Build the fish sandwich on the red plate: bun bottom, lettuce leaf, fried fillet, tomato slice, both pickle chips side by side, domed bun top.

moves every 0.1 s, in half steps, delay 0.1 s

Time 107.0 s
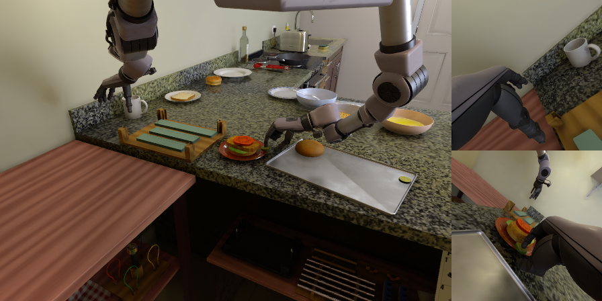C528 R542624495455589511414454521011t515528624i522564626m505543574r489540566l473538560e604548427 L400591517479597508584522451096t515512623i526395624m505394625r484394622l460398603e451517426

R499498501500500503500
Ri500501500
hold
hold
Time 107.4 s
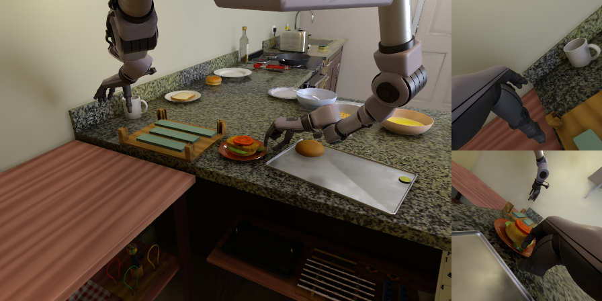C528 R542624495454588511414453521012t515528624i522565626m505543574r489540566l473538560e604548427 L400591517479597508584522451096t515512623i526395624m505394625r484394622l460398603e451517426

R492500500498500493500
R483502501497500489500
R477502501497500486500
R480502501496500483500
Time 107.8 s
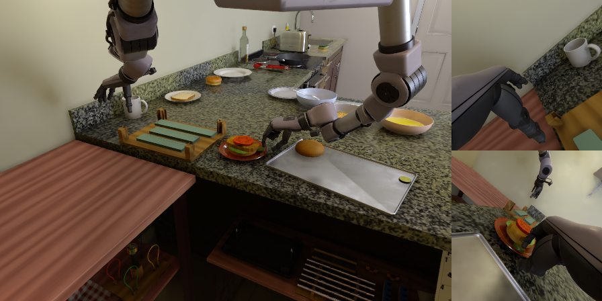C528 R539624495460591509411459521012t515528624i522565626m505543574r489540566l473538560e603548427 L400591517479597508584522451096t515512623i526395624m505394625r484394622l460398603e451517426

R487504502498500485500
R494508503497500489500
R497508500
R497506500
